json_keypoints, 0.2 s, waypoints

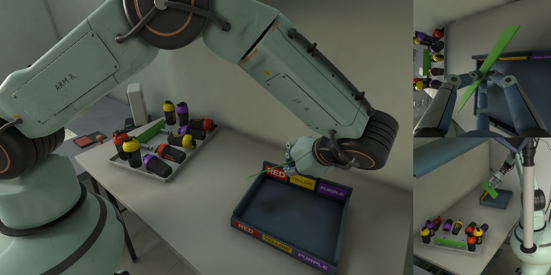R 460 -344 141, 43 57 -70, -30 -65 -70, 0, tips 0 -9 147, 5 4 146, -5 4 146. Base. Camera -32 -512 516, 62 59 -51, 67 -74 -5
{"arm": {"points": [408.7, -412.8, 225.8, 462.8, -338.0, 148.5, 456.9, -350.9, 134.4], "thumb": [0.0, -8.7, 146.6], "index": [5.4, 4.3, 145.8], "middle": [-5.0, 4.4, 146.3]}, "base": [0.0, 0.0, 0.000]}

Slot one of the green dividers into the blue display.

{"arm": {"points": [419.0, -402.7, 241.7, 454.1, -327.1, 152.8, 445.0, -361.2, 130.1], "thumb": [0.0, 12.8, 133.1], "index": [-18.5, -10.6, 125.8], "middle": [20.2, -11.7, 124.9]}, "base": [0.0, -0.1, 0.000]}
